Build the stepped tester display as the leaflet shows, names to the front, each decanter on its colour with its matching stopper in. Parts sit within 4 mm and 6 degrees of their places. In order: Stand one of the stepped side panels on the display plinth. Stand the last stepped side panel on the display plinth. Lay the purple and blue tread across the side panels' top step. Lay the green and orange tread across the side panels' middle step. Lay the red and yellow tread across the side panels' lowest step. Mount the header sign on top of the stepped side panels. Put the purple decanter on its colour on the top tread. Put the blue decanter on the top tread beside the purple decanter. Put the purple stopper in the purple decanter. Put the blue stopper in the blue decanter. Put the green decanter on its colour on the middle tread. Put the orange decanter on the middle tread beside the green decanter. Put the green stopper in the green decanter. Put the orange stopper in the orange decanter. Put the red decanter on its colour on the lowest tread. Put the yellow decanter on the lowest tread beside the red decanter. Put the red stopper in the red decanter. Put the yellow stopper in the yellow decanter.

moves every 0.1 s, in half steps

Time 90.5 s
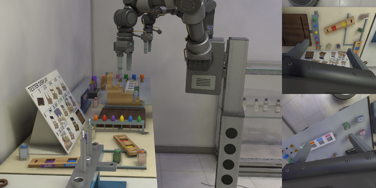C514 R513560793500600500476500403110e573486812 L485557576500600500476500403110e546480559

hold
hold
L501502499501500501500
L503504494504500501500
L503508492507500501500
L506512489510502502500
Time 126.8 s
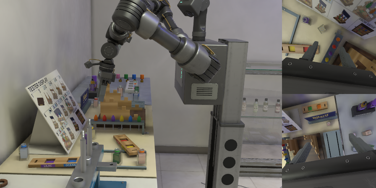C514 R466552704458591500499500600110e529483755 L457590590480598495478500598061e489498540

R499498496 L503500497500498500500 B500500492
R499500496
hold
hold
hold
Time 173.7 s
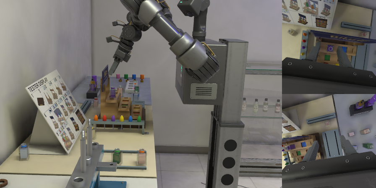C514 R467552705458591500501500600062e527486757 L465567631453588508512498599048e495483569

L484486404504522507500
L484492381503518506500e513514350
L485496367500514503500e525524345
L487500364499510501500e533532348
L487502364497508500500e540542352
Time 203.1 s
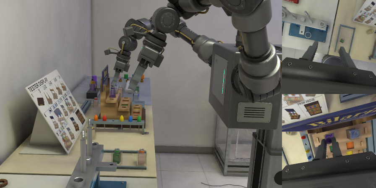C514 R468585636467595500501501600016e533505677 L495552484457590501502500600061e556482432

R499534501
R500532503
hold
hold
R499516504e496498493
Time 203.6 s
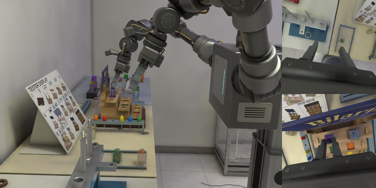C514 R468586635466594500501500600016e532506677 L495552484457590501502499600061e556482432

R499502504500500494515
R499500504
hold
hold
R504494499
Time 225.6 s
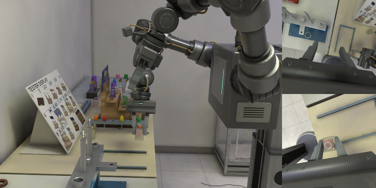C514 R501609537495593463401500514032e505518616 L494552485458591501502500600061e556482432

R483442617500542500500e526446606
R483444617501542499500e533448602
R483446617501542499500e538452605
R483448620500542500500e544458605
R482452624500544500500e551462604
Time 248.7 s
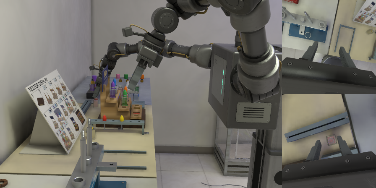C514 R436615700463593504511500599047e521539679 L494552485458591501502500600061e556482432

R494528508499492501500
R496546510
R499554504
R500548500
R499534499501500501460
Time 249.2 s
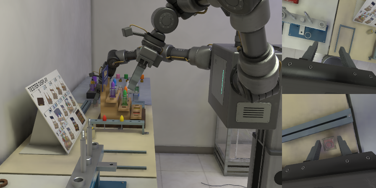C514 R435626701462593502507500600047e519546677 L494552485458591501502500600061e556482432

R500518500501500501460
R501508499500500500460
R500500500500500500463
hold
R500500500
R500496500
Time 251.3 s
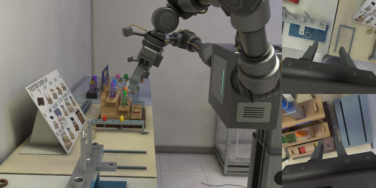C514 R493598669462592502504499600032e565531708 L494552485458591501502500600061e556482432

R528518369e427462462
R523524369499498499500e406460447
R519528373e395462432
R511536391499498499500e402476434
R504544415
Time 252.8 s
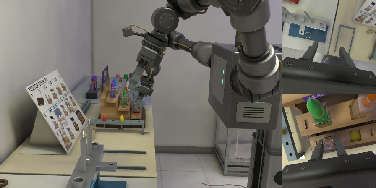C514 R496613636463593501502500600032e534526689 L494552485458591501502500600061e556482432

R499508501
R500508500
R500508500
R500510500
R501510499
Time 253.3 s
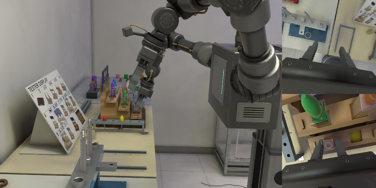C514 R496615636463593501502500600032e534528690 L494552485458591501502500600061e556482432

R500508500
hold
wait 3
R500500500500500500516
hold
hold
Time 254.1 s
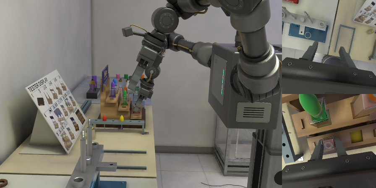C514 R496616636463593501502500600034e534528690 L494552485458591501502500600061e556482432

hold
hold
hold
R501488499
R501466499
R494434494501502501500e507448487
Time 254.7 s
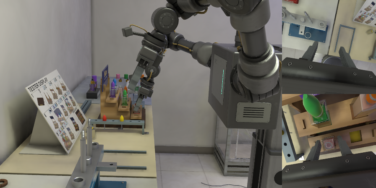C514 R496613636462593501502500600048e534527690 L494552485458591501502500600061e556482432

R489408486500506500500e509420475
R475394469500514500500e499394450
R461394451501522499500e482394428
R446412436501530499500e462410401
R433436420500536500500e452418376
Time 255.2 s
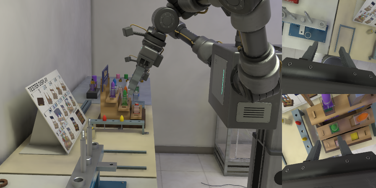C514 R489590627463593506516500599048e532505676 L494552485457590501502500600061e556482432

R425462411500538500500e444436359
R421482407500536500500e439466358
R421502404500532500500
R421520404499528501500
R425538409499522501500
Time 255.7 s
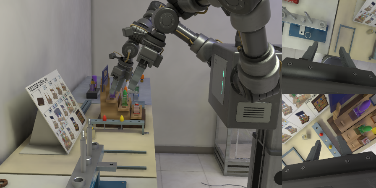C514 R470587604467593517544500590048e517498642 L494552484457590501502500600061e556482432

R426552413500514500500
R429564413501510501500
R430568417500506503500
R437574424500506503500
R448582439
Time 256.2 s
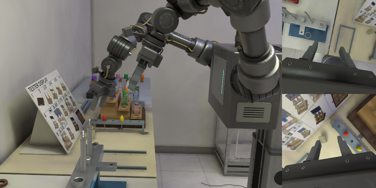C514 R453601583469593520553500585048e507513615 L494552484458591501502500600061e556482432

R464580457500502500500
R480566480
R492544497
R500522503
hold
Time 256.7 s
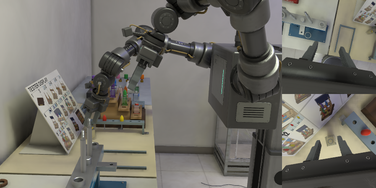C514 R448615577469593520554499584048e504525606 L494552485458591501502500600061e556482432

hold
hold
R500514500
R499530501
R500548503
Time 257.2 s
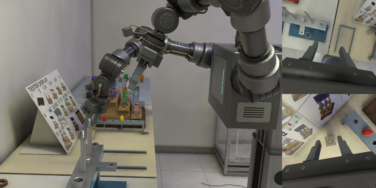C514 R448618577469593520553500585048e503527606 L494552484458591501502500600061e556482432

R499552504500500503500
R500548503
R499534501499500501460
R500518503500500500460
R500506503500500500460
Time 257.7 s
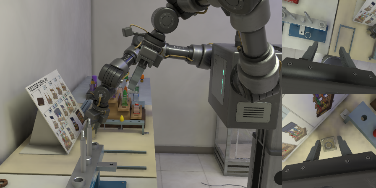C514 R447628578468593520553500585043e502534606 L494552485458591501502500600061e556482432

R500500500500500500460
R501500499500500500468
hold
R501496501
R501474501
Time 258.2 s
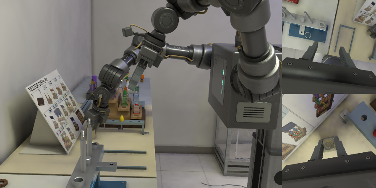C514 R447628578468593520553500585032e502534606 L494552485458591501502500600061e556482432

R504448507500498500500
R512418521500494500500
R526400541500492500500
R540398564500488500500e523406589
R551408581499484499500e531410606
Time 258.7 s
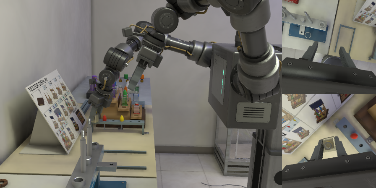C514 R452609584466592519549500587032e505519618 L494552484458591501502500600061e556482432

R558420591499482499500
R561428597500482497500
R562432601501480499500
R564434600501480499500
R562432598500480500500
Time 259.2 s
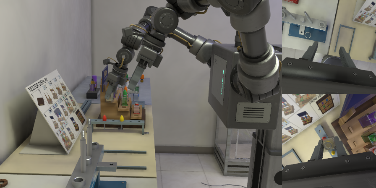C514 R466591608464592513534500594032e517502648 L494552485458591501502500600061e556482432

R562434598501480499500e583462617
R565440604501480499500e593470619
R568450604500480497500e600484617
R569464608499478499500
R571486610500478500500
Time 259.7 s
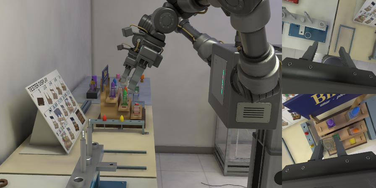C514 R482577633463593506517500599032e540497678 L494552484458591501502499600061e556482432

R567520603501480499500
R557554590501482499500
R543588570501486499500
R531610548500490500500e529580553
R521618530500494500500e508574534
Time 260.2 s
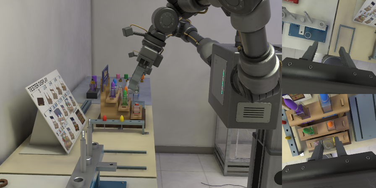C514 R495592653462593501503500600032e556515699 L494552485458591501502500600061e556482432

R511610517e494574523
R507588507e489564514
R503564503500500500500e490552510
R500532500e494530506
hold
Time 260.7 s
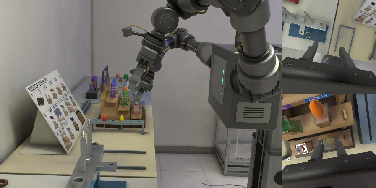C514 R496612655463593501501500600032e554529703 L494552485458591501502500600061e556482432

hold
hold
hold
R500500500
R499504501
R499508501
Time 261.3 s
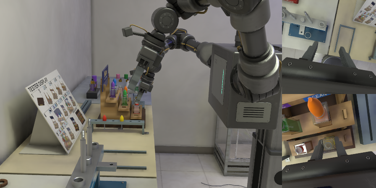C514 R496613655462593501502500600032e554529703 L494552485458591501502500600061e556482432

R499510501
R500510500
R500508500500498500500
R501508499
R500508500
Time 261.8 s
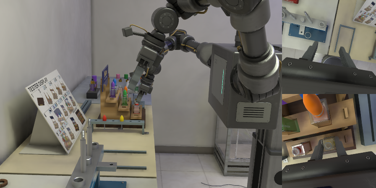C514 R496615656462593500501500600032e553531703 L494552485458591501502500600061e556482432

R500508500
R500504500
hold
hold
R500500500500500500516
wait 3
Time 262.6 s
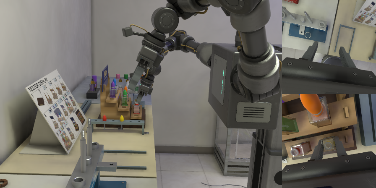C514 R496616656462593500501500600037e553531703 L494552485458591501502500600061e556482432

hold
hold
R501486499
R500462497
R496430493500500500484
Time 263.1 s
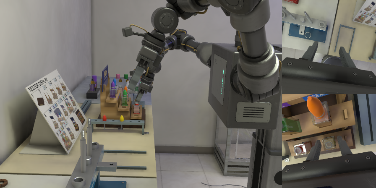C514 R496612655462593500501500600048e554530703 L494552485458591501502500600061e556482432

R490402484500500497500
R481388469e485422467
R468388447500500494500e464412449
R456406426501502493500e441414431
R443428407500500492500e422426411
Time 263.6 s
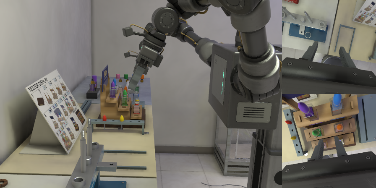C514 R489587644466594501501500600032e548513694 L494552485457590501502500600061e556482432

R436456397500500492500e415442401
R432482390499500490500e409460393
R435508390499500490500
R435530393500500492500
R438550396500500492500
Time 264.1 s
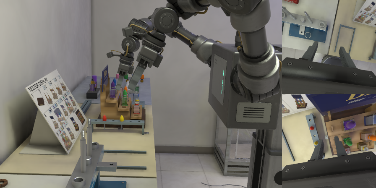C514 R473586617474597501501500600032e526504668 L494552485457591501502500600061e556482432

R438564399500500492500
R444574412499500493500
R453584426499500496500
R468582450e458548440
R483568474500500500500e474540467
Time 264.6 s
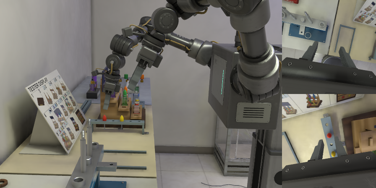C514 R462605598479598501501500600032e510515646 L494552484458591501502500600061e556482432

R496546493e486528489
hold
R500506503
hold
hold
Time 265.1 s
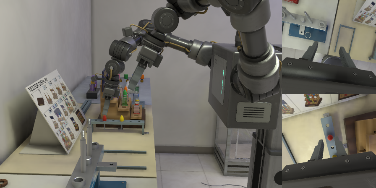C514 R461609598479598500501500600032e508519645 L494552485458591501502500600061e556482432

R500518503
R499534504
R500544506
R499536504
R500522503
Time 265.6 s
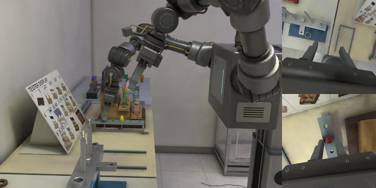C514 R461617599479598501501500600032e507524645 L494552485458591501502500600061e556482432

hold
hold
R500498500500500500468
R500500500
R500500500
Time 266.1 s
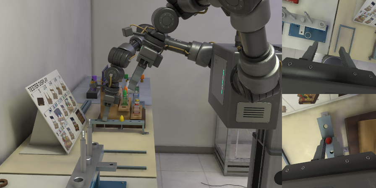C514 R461617599479598501502500600017e506524645 L494552485458591501502500600061e556482432

hold
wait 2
R500496500
R500478500
R500454500
R501422501
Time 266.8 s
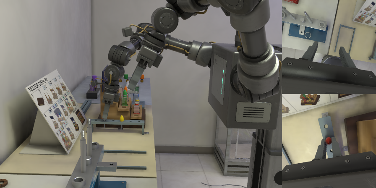C514 R461613599479598500501500600016e507522645 L494552485458591501502500600061e556482432

R507402504
R520400517e534432520
R535414533e539438537
R556438557e547454563
R573458572e554470584
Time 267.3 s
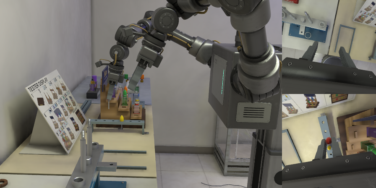C514 R467592605479598501501500600016e516508653 L494552484458591501502499600061e556482432

R585480584e560484598
R588492587e562494598
R589498589e568502598
R587502586e572504591
R578502577e573494574
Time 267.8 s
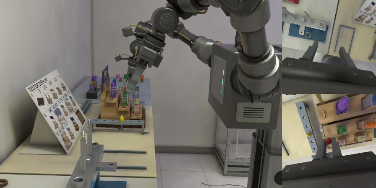C514 R488589626479598500501500600016e532506677 L494552485458591501502500600061e556482432

R563506562e563494556
R542512540e539502537
R524520522e517512523
hold
R501508501
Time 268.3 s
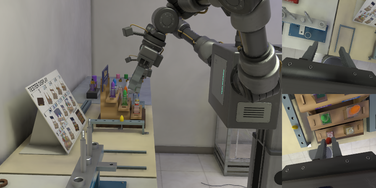C514 R498592635479598500501500600016e541507686 L494552485458591501502500600061e556482432

hold
hold
hold
R500506503
R500514506
